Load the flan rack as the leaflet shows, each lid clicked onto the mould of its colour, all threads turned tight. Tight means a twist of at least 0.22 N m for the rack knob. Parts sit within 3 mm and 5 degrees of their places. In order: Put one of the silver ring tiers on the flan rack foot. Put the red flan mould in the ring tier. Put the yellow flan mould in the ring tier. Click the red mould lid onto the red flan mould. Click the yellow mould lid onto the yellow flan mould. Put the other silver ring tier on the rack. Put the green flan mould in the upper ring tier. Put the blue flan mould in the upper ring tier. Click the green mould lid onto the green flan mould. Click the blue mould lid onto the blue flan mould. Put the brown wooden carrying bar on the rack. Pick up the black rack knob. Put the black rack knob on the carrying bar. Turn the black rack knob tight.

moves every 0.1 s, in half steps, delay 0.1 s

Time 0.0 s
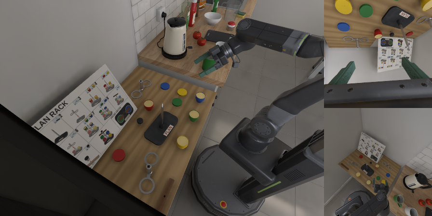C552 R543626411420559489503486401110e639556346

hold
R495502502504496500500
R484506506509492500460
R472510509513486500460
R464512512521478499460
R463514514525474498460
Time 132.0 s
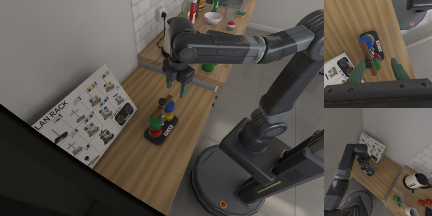C552 R517619367500600500569500428061e609555359

R520492500
hold
hold
R502500501
hold
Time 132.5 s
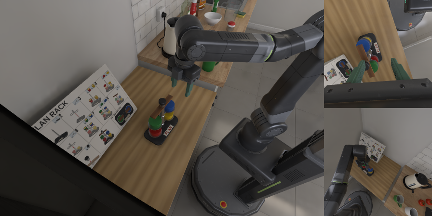C552 R519618367500600500570500428061e611555359

hold
hold
hold
hold
hold
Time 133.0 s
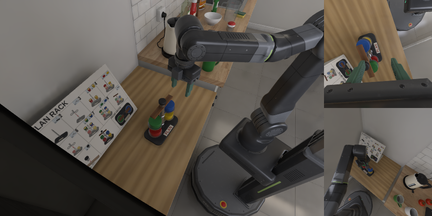C552 R519618367500600500570500428061e611555359

hold
hold
hold
hold
hold
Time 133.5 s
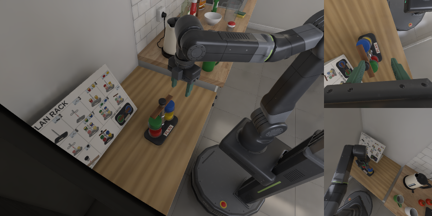C552 R519618367500600500570500428061e611555359

done
